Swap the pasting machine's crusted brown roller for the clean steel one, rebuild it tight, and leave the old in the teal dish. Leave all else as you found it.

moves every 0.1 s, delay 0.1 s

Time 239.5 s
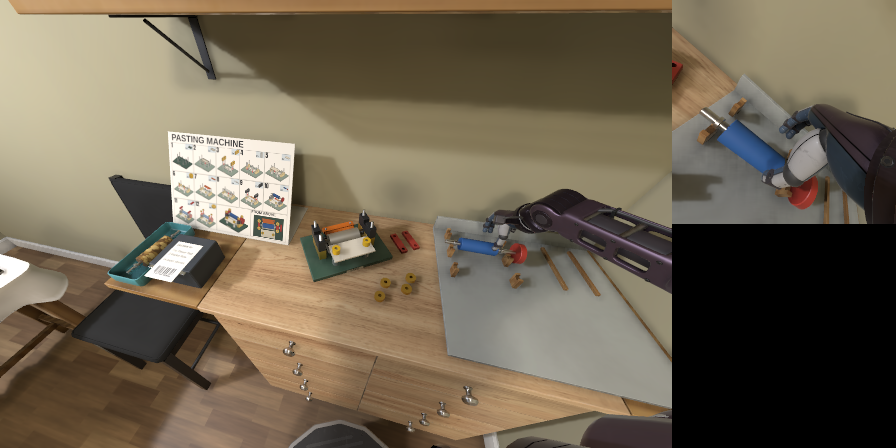C543 R602611357500600500523500597054t513506604i520573605m506573605r491534555l482533550e608555269

R500514499500501500500
R499515500
R499514500
R499510499
R499507499
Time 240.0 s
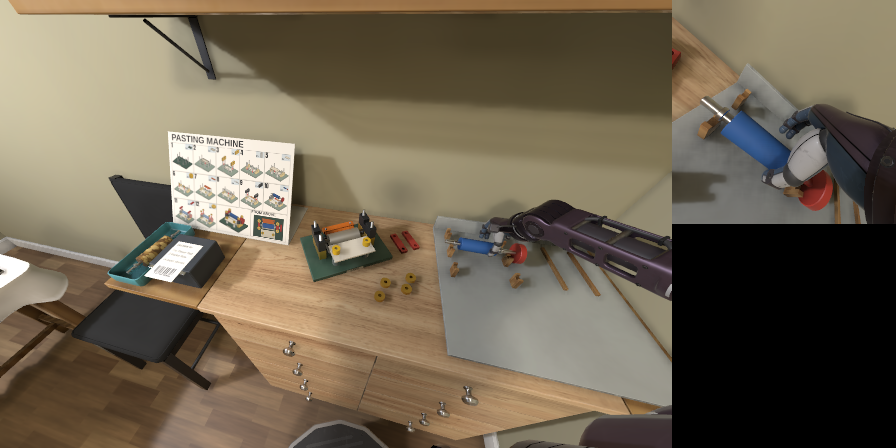C543 R602618357500600500524500597054t513506604i520573605m506573605r491534555l482533550e608556270

hold
hold
hold
Rt500513500i500488500m500488500
hold
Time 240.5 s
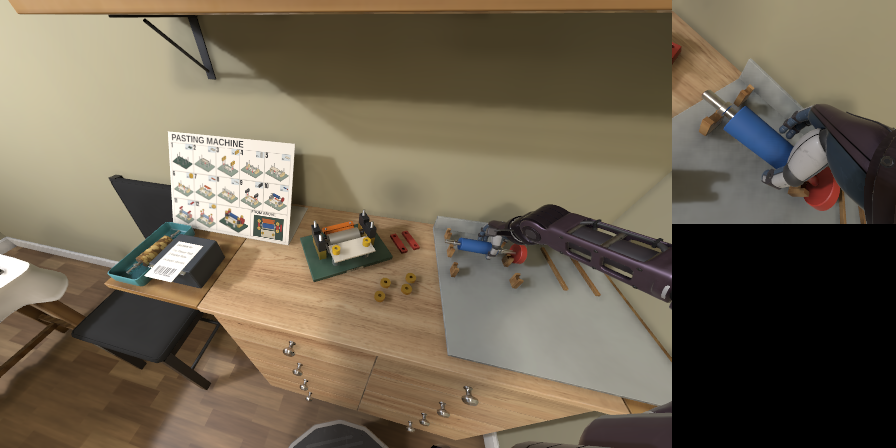C543 R602620357500600500524500597053t513506604i520572605m505572605r491534555l482533550e608556271

Rt500512500i500489500m500488500
Rt500501500i500500499m500500499
Rt501509498i499498499m500499498r500500499l500500499
Rt502521495i499492498m499494497r500500497l500500498
Rt502528491i499488497m499489496
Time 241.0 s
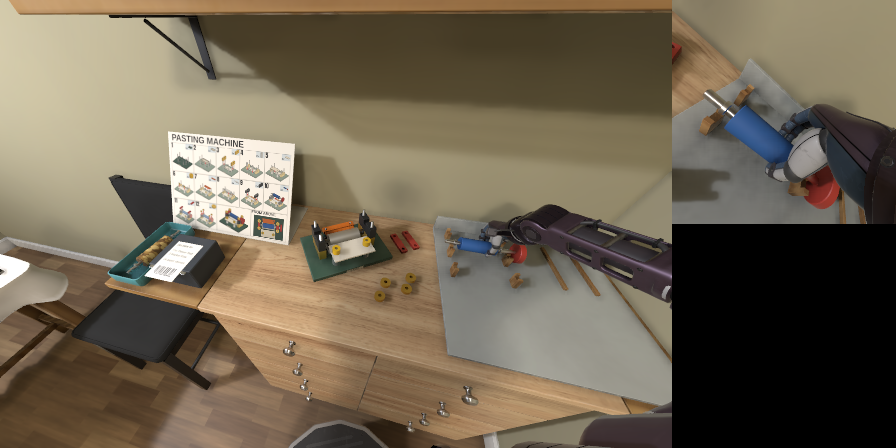C543 R602619357500600500524500597032t513516604i519561605m505561604r491534555l482533549e608556271

Rt502525492l500500498
Rt502528491i499485496m500486496r500500498l501500498
Rt502527491r500500498
Rr500500498l500500498
Rr500500498l500500498
hold
R499499500r500501498l500501498
R499495500
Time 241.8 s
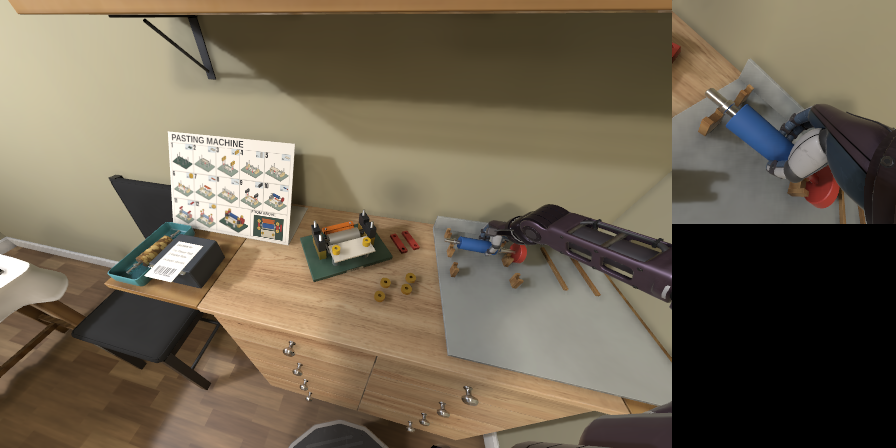C543 R602619357500600500524500597030t513518604i520560605m505560604r492534550l482533545e608556271

R499489499
R499478499r500501499l500501499
R498468499
R495456500
R490450501500499500500
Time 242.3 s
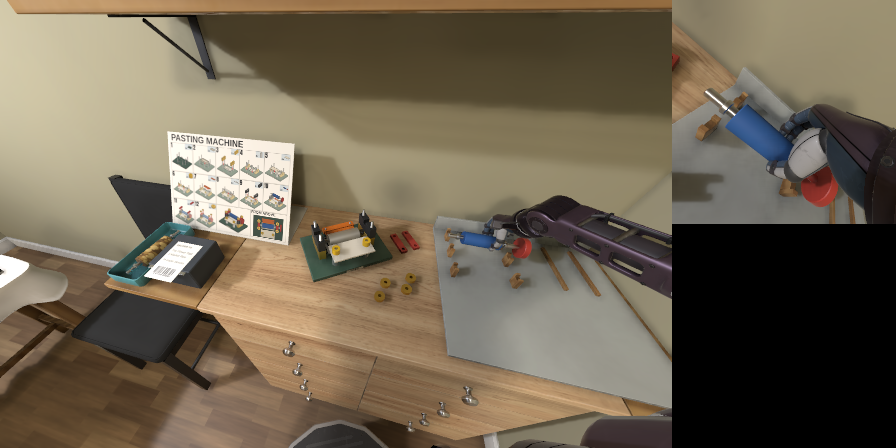C543 R602612357500600500524500597030t513518604i520560605m506560605r492536548l482535543e608555269

R476455502500496500500
R461466504500493500500
R449479506500491500500e493490516
R444489508500490500500e491490520
R443496507500490500500e489490523
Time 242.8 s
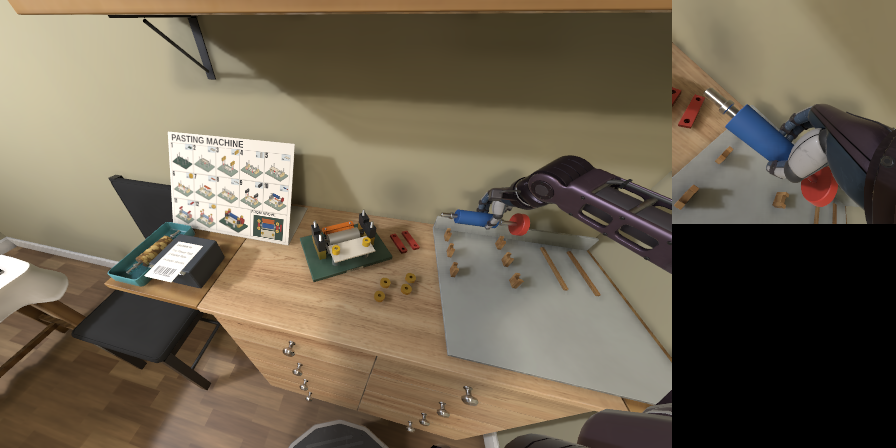C543 R589595359500600500516500599030t513518604i520560605m506560605r492536548l482535543e607552272

R442498507500489500500e487491525
R443498507500490500500
R442498507500490500500
R443499506500490500500
R442499506500490499500
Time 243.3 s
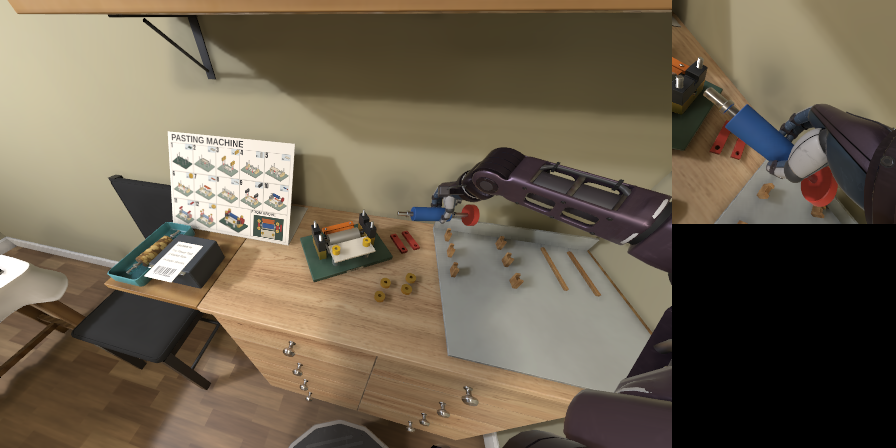C543 R561594363501600500498500600030t513518604i520560605m506560605r492536548l482535543e600547284

R442498506500490500500e475490529
R443498506500490500500
R443498506500490500500
R444498506501490500500
R443498506501490500500t504528491r500501499
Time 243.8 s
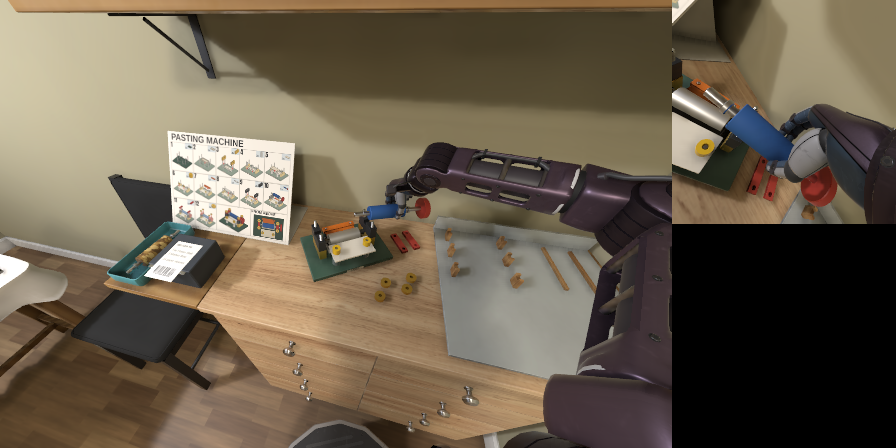C543 R532593367502600500481500598030t513518604i520560605m506560605r492536548l482535543e587543299

R446499506501490500500
R456509504500492500500e470501520
R471518502500495500500e480505513
R485524500e489510508
R495524499e496513504
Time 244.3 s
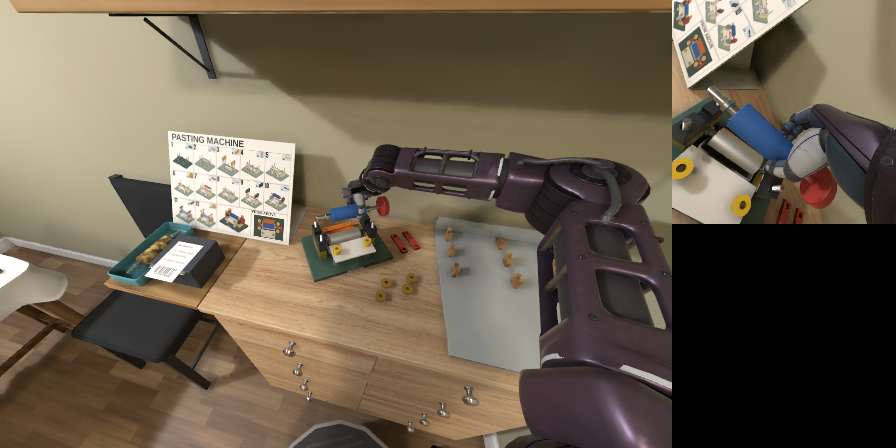C543 R510597370502600500467501594030t514517604i520560605m506560605r492537547l482535543e573544310

R500518499e500509501
R500510499
R499503498
hold
Rt501528490i498485496
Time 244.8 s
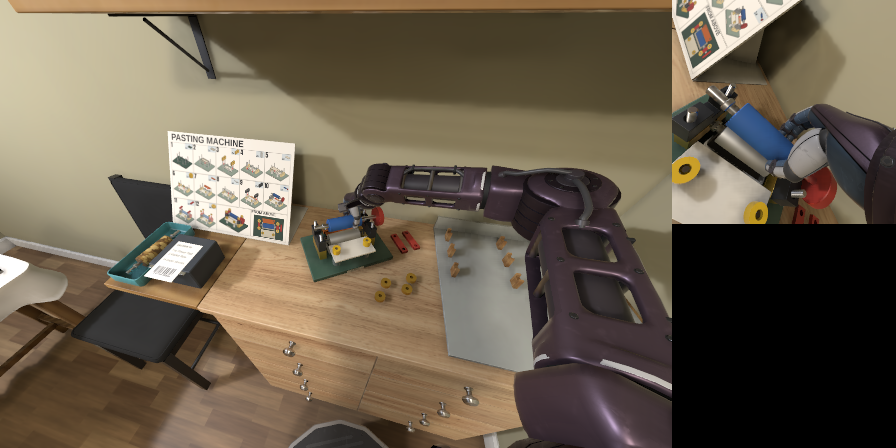C543 R508606370502600500467500594030t514517604i520560605m506560605r492537547l482535543e571548311

hold
R499498499
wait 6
R499498498
hold
R500498498
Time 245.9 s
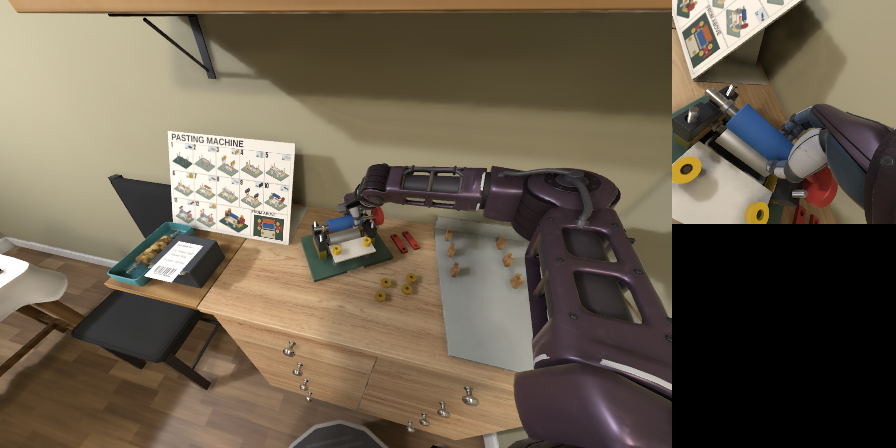C543 R508606370502600500467500594030t513518604i520560605m506560605r492537547l482535543e571548311

hold
hold
hold
R499499498501499499500
R498501499501499497500
R498502499
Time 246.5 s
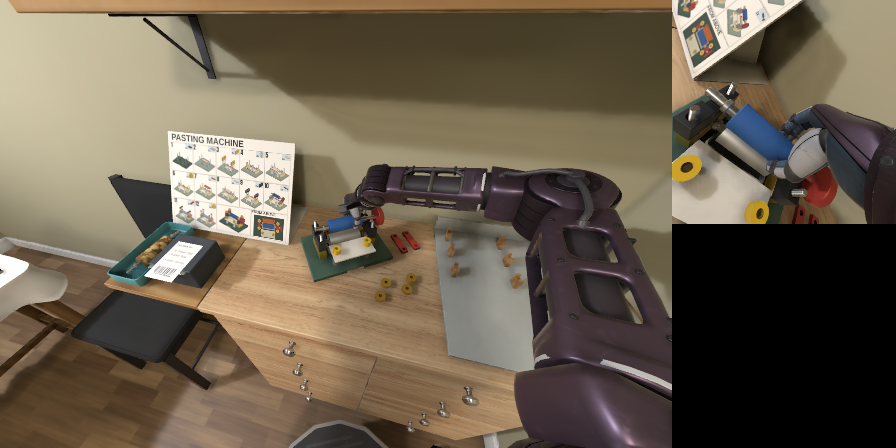C543 R508606369503600501466500594030t513518604i520560605m506560605r492537547l482535543e571548311

R498503499
R499504498
R500504498
R500504498
R499503499
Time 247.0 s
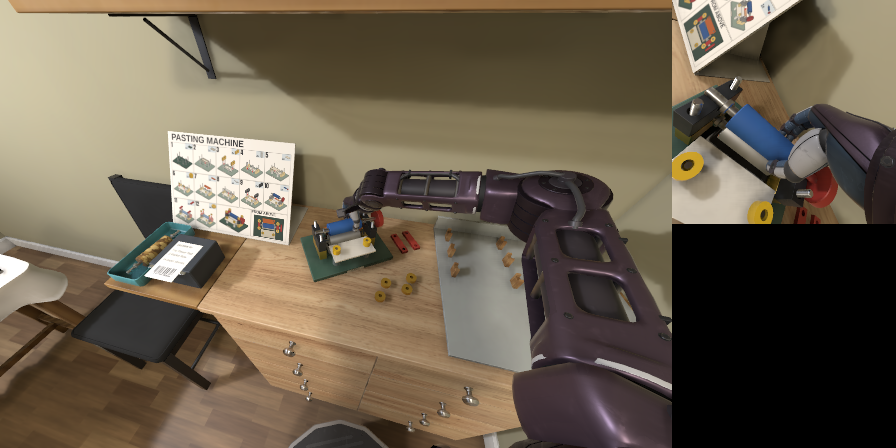C543 R508609370504600501466500594030t513518604i520560605m506560605r492537547l482535543e570549312

R499503499
R499503499
R499502498
hold
hold
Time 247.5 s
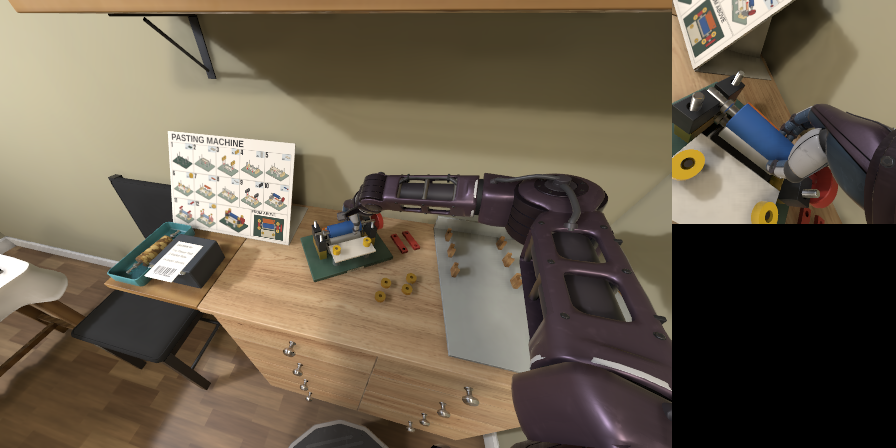C543 R508611370504600501466500594030t513518604i520560605m506560605r492537547l482535543e570550312

hold
R499500498t501514497i499492499m500493498
Rt501500500i500499500m500499500
Rt500498500i500502500m500502500
Rt500496500i500504500m500504500
Rt500490500i500510500m500510500r500500501l500500501
Rt500489500i500513500m500512500r500497503l500500503
Rt499493500i500507500m500508500r500499504l500499503
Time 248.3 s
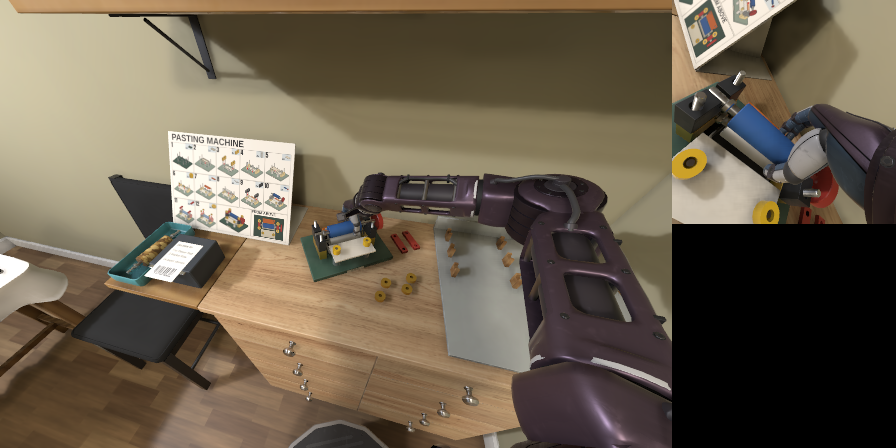C543 R508611370504600501466500594046t513510604i520568606m506568605r492536547l481535543e570550312

Rm500503500r500499506l501498505
Rr500499504l500499503
Rr500499504
Rl500500501
Rl501499502
hold
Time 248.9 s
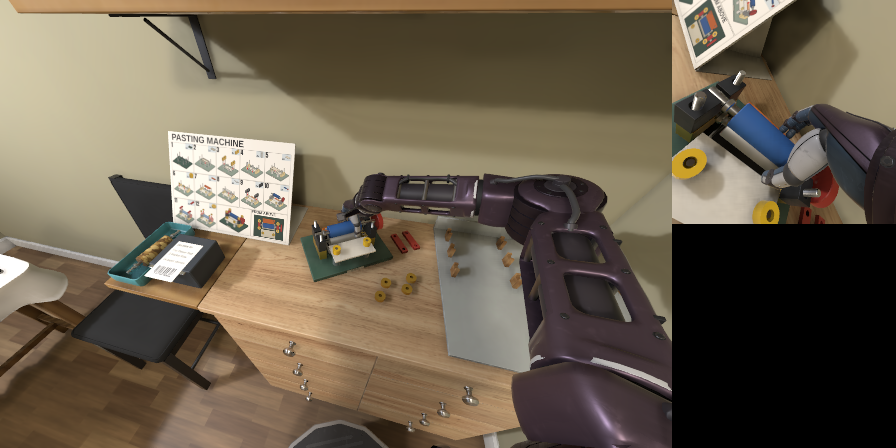C543 R508611370504600501466500594055t512505604i520573605m506573605r492534555l482533549e570550312

Rt500501500
R499499499
R499498499
R499495499
R499489499
R499479499
R501472499t500494500i500506500m500506500
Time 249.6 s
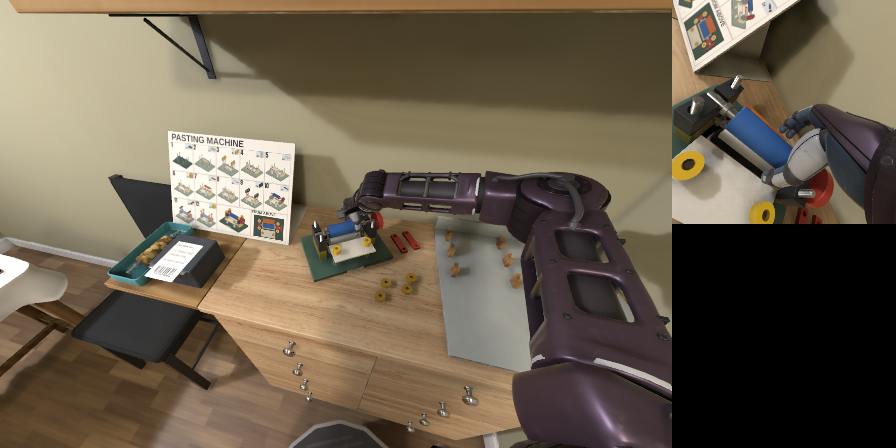C543 R508608370504600501466500594055t513506604i520573605m506573605r492534555l482533550e570550312

R514471500t500484499i500516499m500516500
R528476502500501500500e520488487
R542486503500502501500e528495482
R550494503500502501500e531501479
R554498504500502501500e531503477
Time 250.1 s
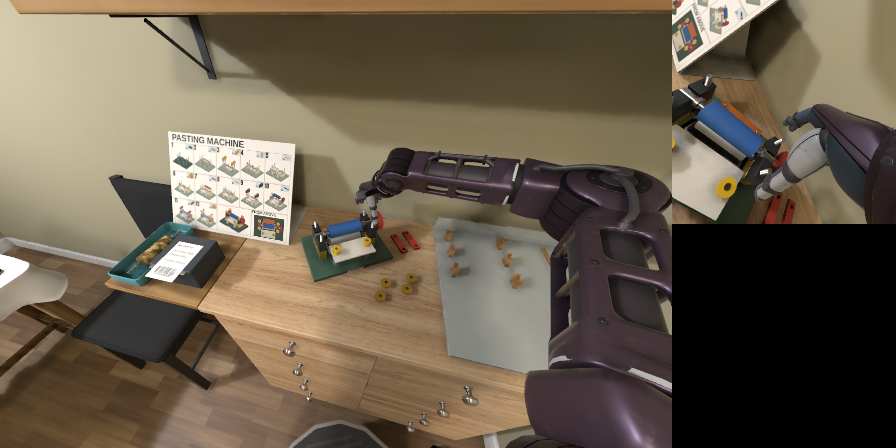C543 R521598371503600501467500595081t513490603i520589604m506589605r492534555l482533550e578545307

R553500504500502501500
R552503504500502501500
R550508504499502501500
R544519504
R536531503500501501500
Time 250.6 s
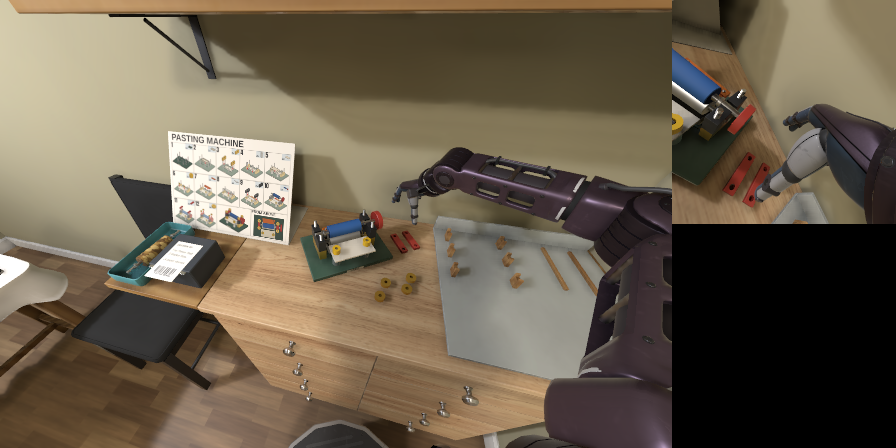C543 R547600373501600500470500595081t513490603i520589604m506589605r492534555l482533550e591547297

R523537501
R512537500
R503532499e499510503
R500525499e497506504
R499517499
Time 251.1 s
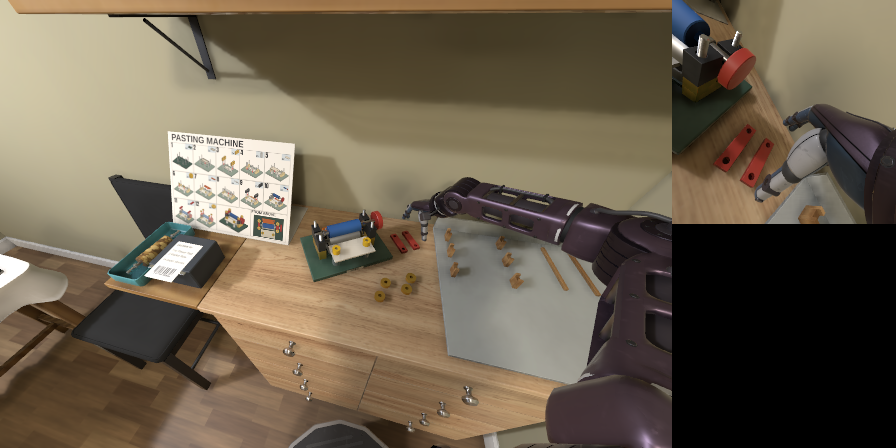C543 R556617374500600500471500596081t513490603i520589604m506589605r492534555l482533550e593555295

R499510499
R499504499
hold
hold
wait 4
R499504499
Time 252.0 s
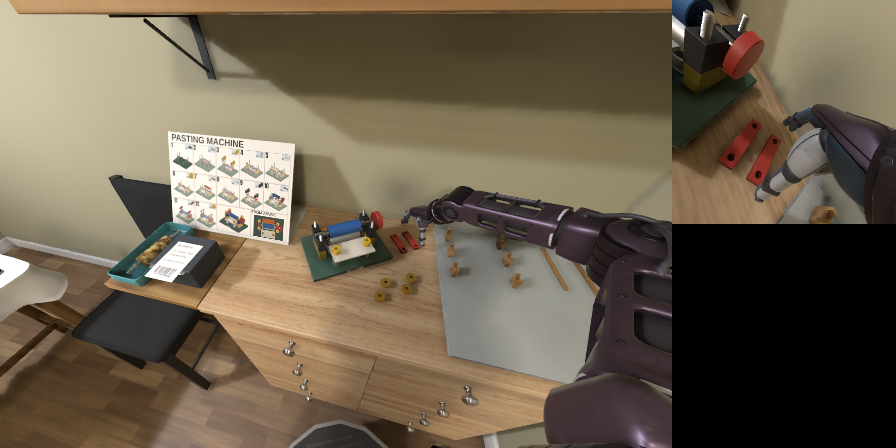C543 R556621374500600500471500596081t513490603i520589604m506589605r492534555l482533550e592556296

R500509499
R500514499
R499515500
R499513499
R499509499
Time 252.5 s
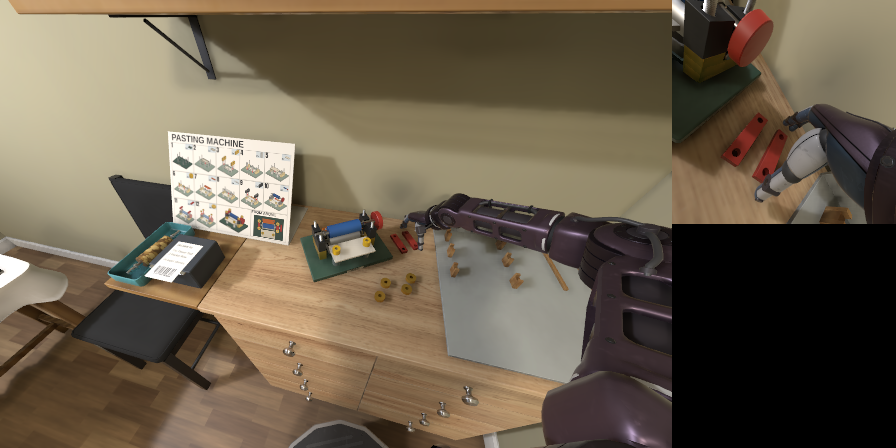C543 R556627374500600500471500596081t513490603i520589604m506589605r492534555l482533550e591558296

R499505499
hold
hold
Rt500505501i500495501m500494500
Rt500511501i500488501m500488500
Rt500508501m500489500
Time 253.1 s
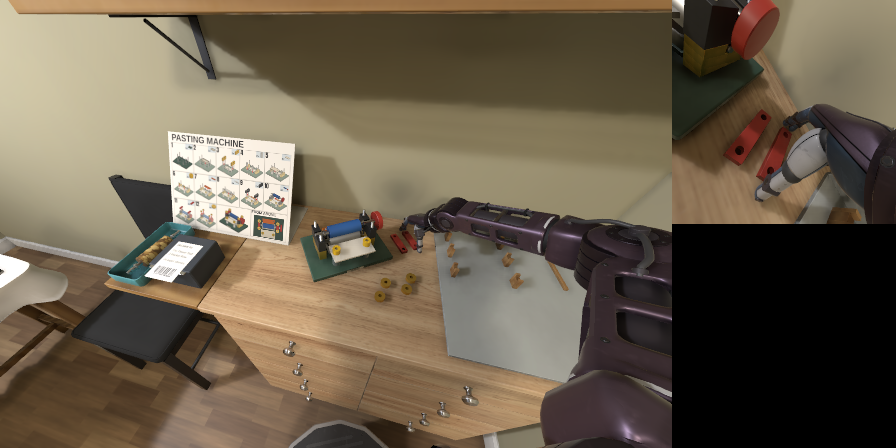C543 R556629374500600500471500596081t513491604i520587605m506588605r492534555l482533550e591559297

Rt500503500i500498500m500495500
Rt500510502m499498500
Rt500519502i499495501m499495500r500500498l500500498
Rt501525501i499490501m500490500
Ri499489502m500488500r500500497l501500498
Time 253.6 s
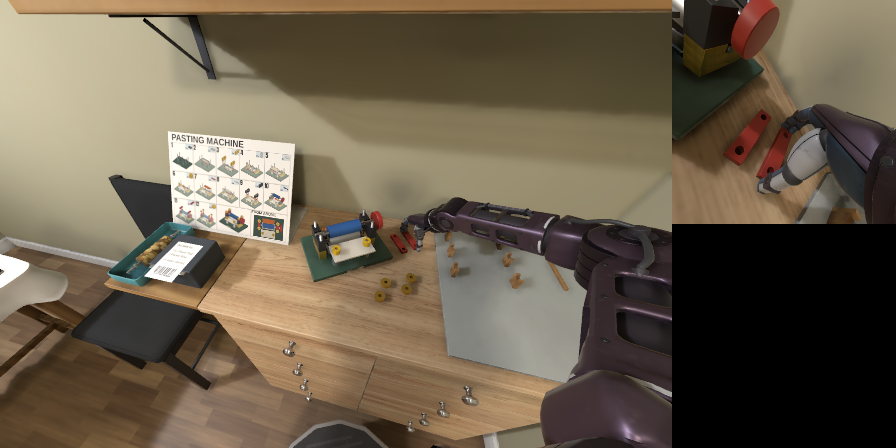C543 R556629374500600500471500596072t513497605i520582605m505582605r492534555l482533550e591559297

Ri500488501l501500498
Rr500500498
Rt500522500r500500498l500500498
hold
R499497498i499489501r500500498l500500498
R499492498
R499482499r500500498l500501498
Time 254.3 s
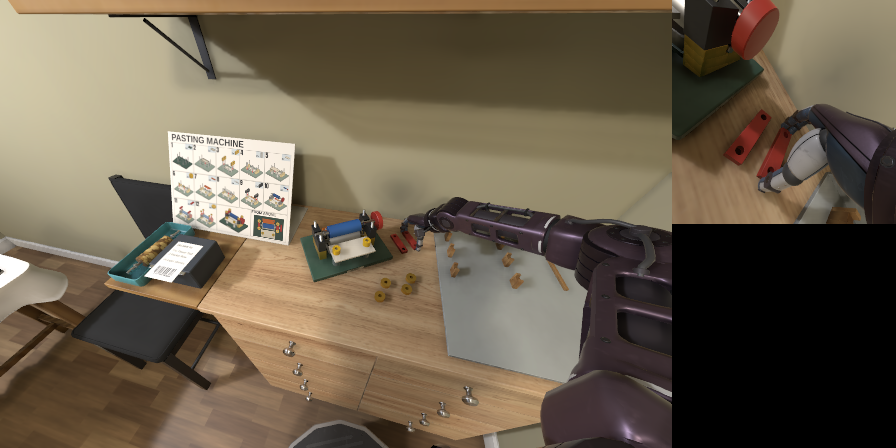C543 R556629374500600500471500596071t512498605i520581605m505581605r492533550l482533545e591559297

R499471499
R499460499
R497450498r499501499l500501499e505481494
R489447497e502478497
R474452495
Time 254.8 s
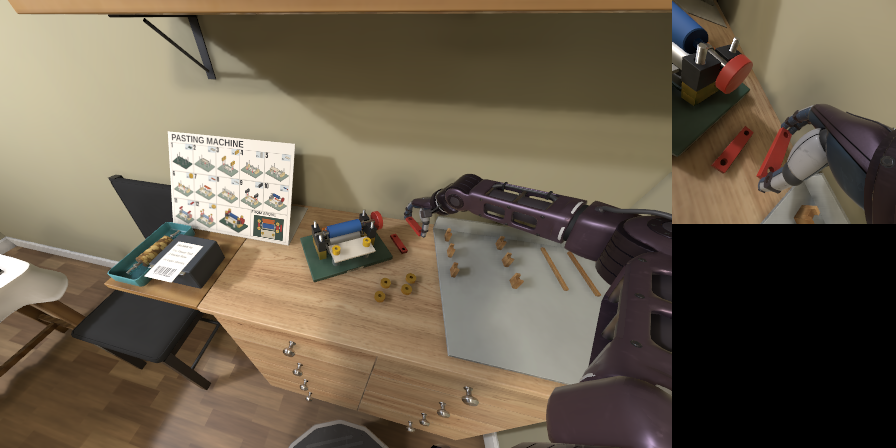C543 R555611374500600501471500596071t512498605i520581605m505581605r492534548l482534543e593554294

R458463492499499500500
R448477491r500501499
R443489490
R441496489500499500500
R440499489e473494522
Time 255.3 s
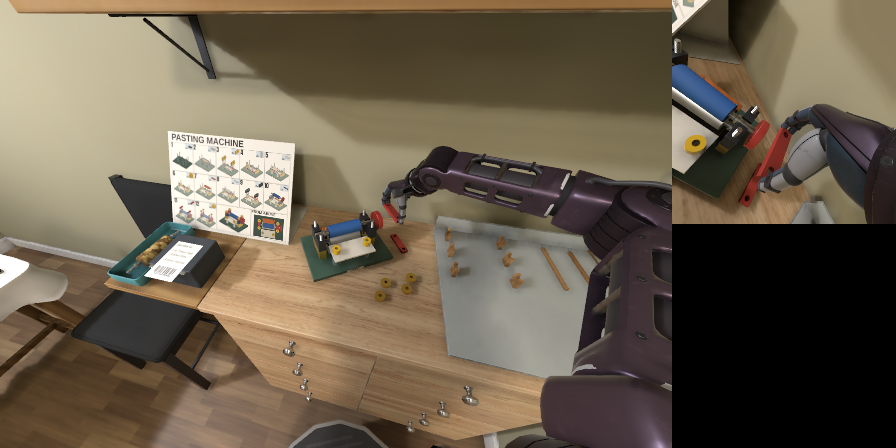C543 R533597370500600500470500595071t512498605i520581605m505581605r491535547l482535543e588546299

R440500489500498500500e470493522
R440500489e466492522
R441499488
R443499489500499501500
R448499489
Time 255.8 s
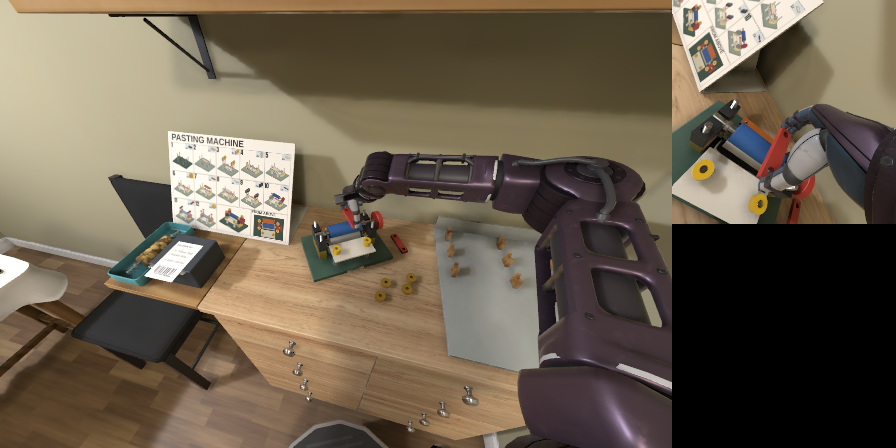C543 R504598365501600500468500595071t512498605i520581605m505581605r491535547l482535543e572543310

R456500491500499500500
R464501493
R474503494e478499507
R486506496
R494505498
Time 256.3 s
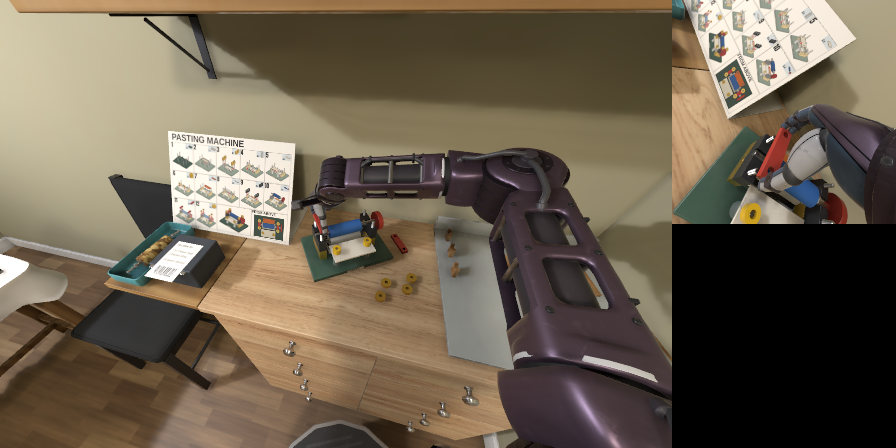C543 R486599362501600500467500594071t512498605i520581605m505581605r491535547l482535543e557543316

hold
hold
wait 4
R500500498
R499502498502500499500
R499504498502500498500
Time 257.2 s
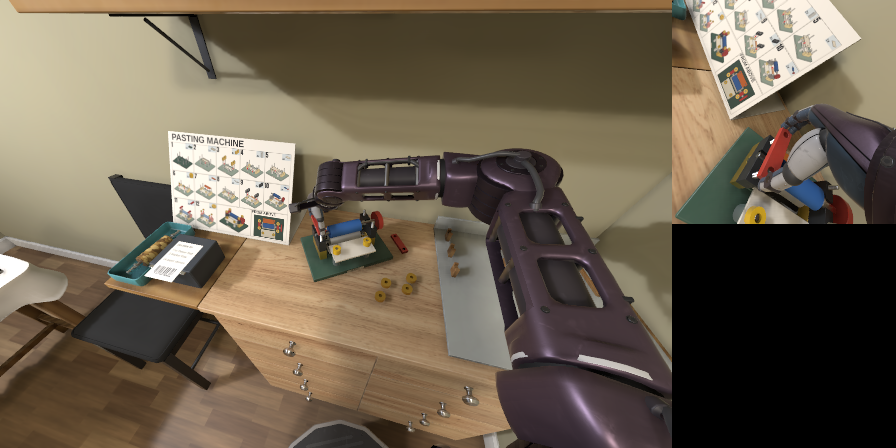C543 R485600362500600500467500594071t512498605i520581605m505581605r491535547l482535543e556544317

R499505498
R499505498
R499506499
R499505499
R499505499
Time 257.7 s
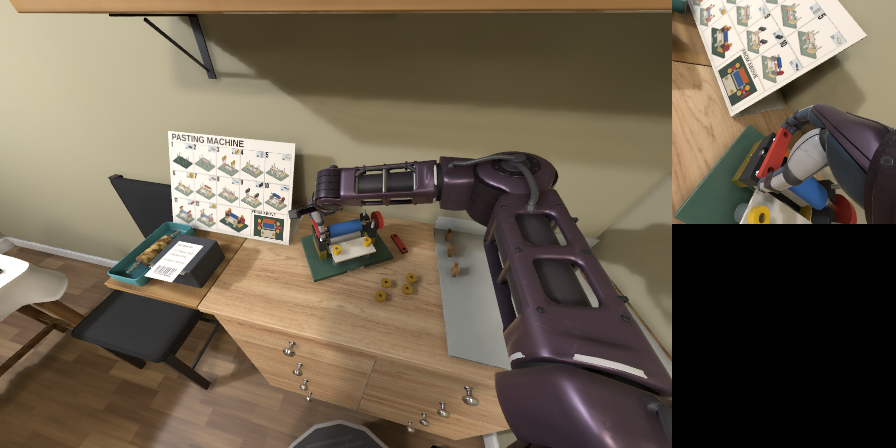C543 R485603362502600502467499594071t512498605i520581605m505581605r491535547l482535543e555545317

R499505498
R499506498
R499505499
R500504499
R500503499
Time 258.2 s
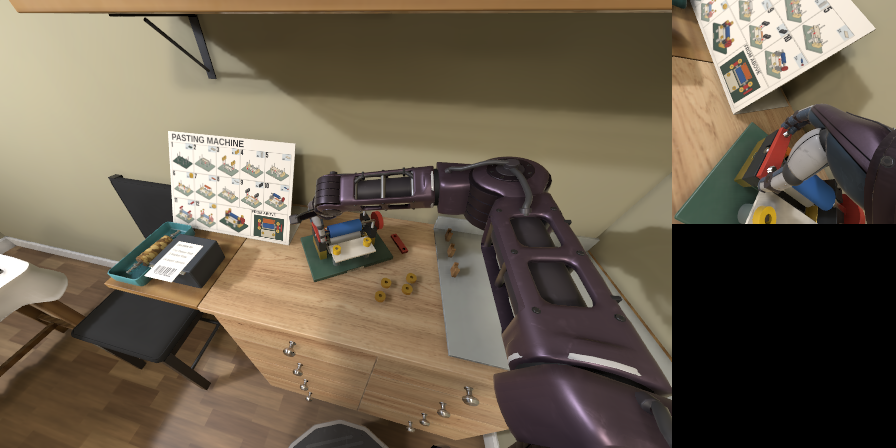C543 R485606362502600502467499594071t512498605i520581605m505581605r491535547l482535543e555547317

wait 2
R499501499t501511501i499494501m500494500
Rt500499500i500499500m500499500
Rt500498500i500502500m500502500
Rt500497500i500504500m500504500
Rt500494499i500507499m500508500r500500501l500500501
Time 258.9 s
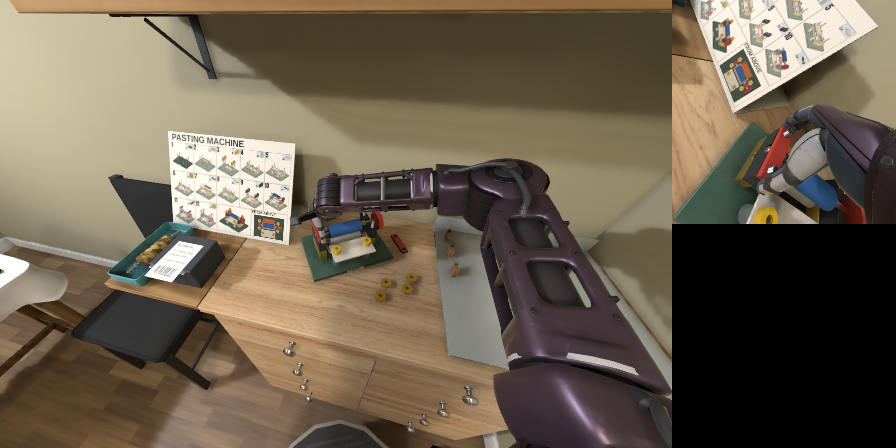C543 R485607362502600502467499594075t512495604i520582605m505582605r491535547l482535543e555548318

Rr500499505l500499504
Rr500499504
Rm500501500l500499502
Rr500500502l501499503
hold
Rr500500502
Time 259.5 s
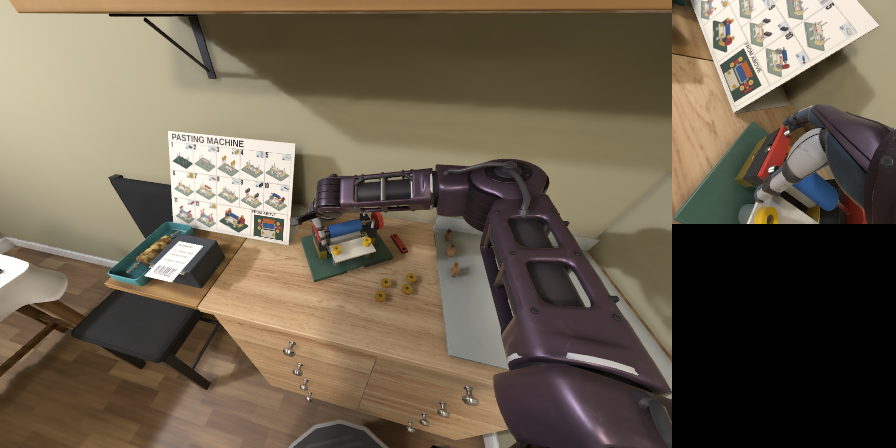C543 R485607362502600502467499594081t512489603i520589604m505590605r492534552l482533548e555548318

Rr500500502l500500502
hold
Rr500500502
hold
R499499498
R499495498
R500489499
R502480500
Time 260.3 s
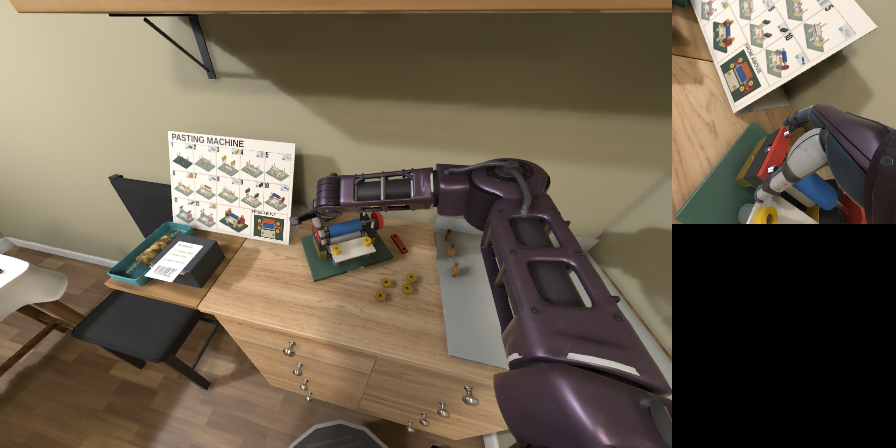C543 R485606361502600502467499594081t512489603i520589604m505590605r492534556l482533550e555548318

R508474500e507484496
R524479502e520487492
R540490505e534494487
R551497507500501500500e542501483
R554499507500501501500e541503481
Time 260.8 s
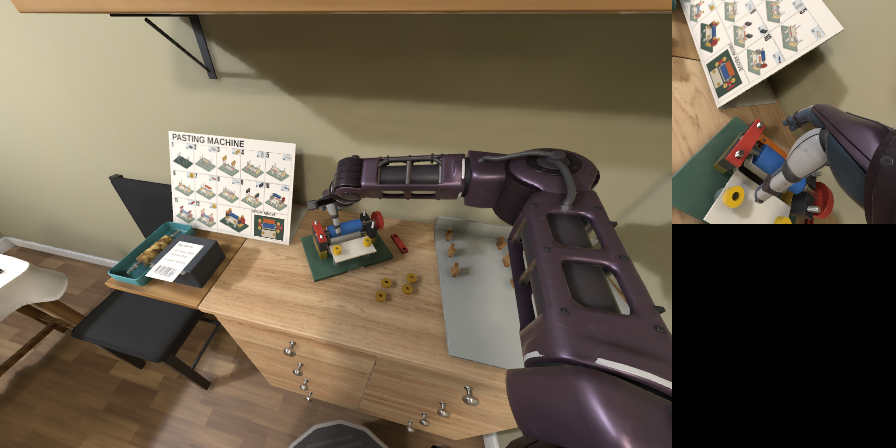C543 R497598363502600502467499595081t512489603i520589604m505590605r492534556l482533550e563543314

R553499507e538503480
R553499507499501500500
R553499507
R553500508500502500500
R554501508
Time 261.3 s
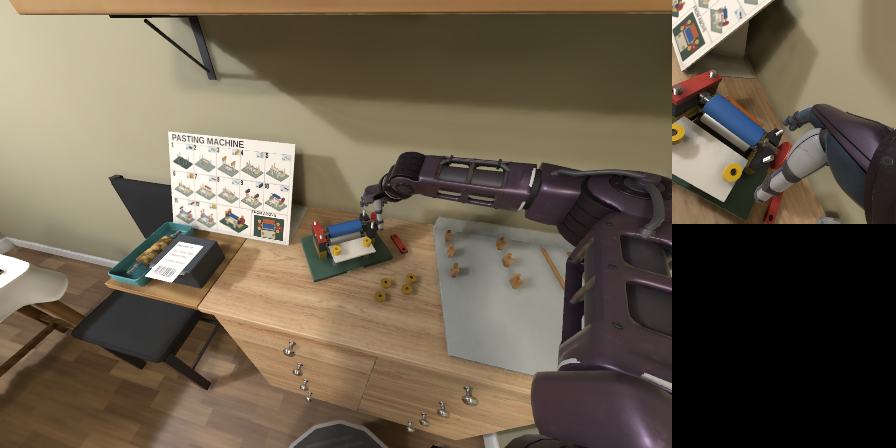C543 R524598368501600501469499595081t512489603i520589604m505590605r492534556l482533550e582545304

R552504507500501500500
R542517505
R531531504499501500500e509511492
R516539502e503513498
R505539501e499514502
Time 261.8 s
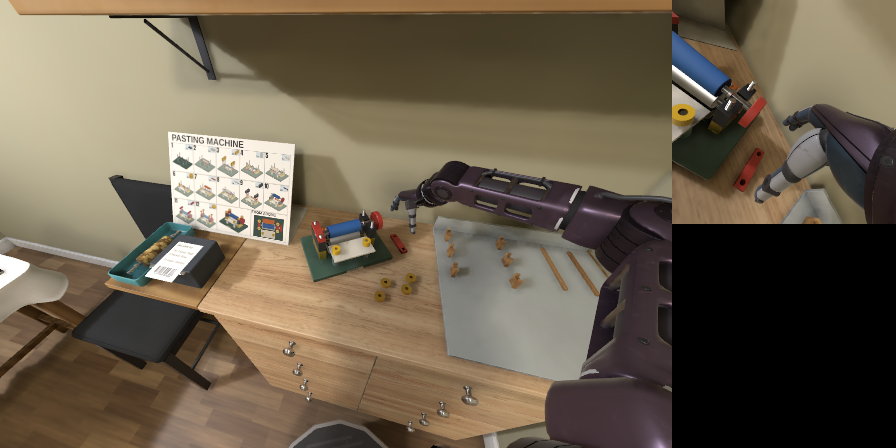C543 R545607371500600500470500596081t512489603i520589604m505590605r492534556l482533550e592549296

R500534499e497513504
R499527499e498511503
R499518499e498507502
R499511499e499504501
hold
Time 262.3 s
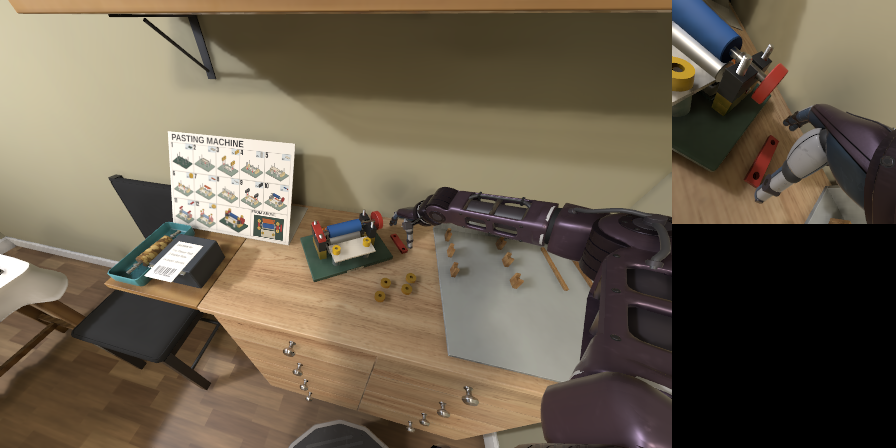C543 R546621371500600500471500596081t512489603i520589604m505590605r492534556l482533550e591555297

hold
hold
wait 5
R499504499
R499509498
R500514498
